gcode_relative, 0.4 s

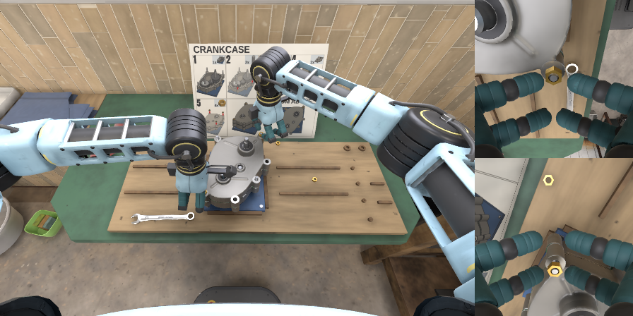R 561 -87 111, 3 -7 -100, -90 -43 0, 17, tips 19 -16 109, 19 17 109, -19 17 109, -19 -17 109. L 364 103 110, 0 9 -100, -100 2 0, 17, tips 19 18 109, 19 -16 110, -19 -10 108, -19 10 108. Base. Head 0 55. Camera 127 0 606, 57 0 -82, 0 -100 0

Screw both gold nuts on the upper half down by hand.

T1 G91 G1 X7.7 Y12.8 Z-0.7 A-0.2 B-0.1 C46.0 S17.3
T1 M100 (middle) 0.0 -1.4 0.3
T2 G91 G1 X-13.3 Y-7.6 Z0.2 A0.0 B0.0 C45.9 S17.0
T2 M100 (thumb) 0.0 -1.7 0.0
T2 M100 (middle) 0.0 -6.0 1.1
T2 M100 (ring) 0.0 4.5 1.0
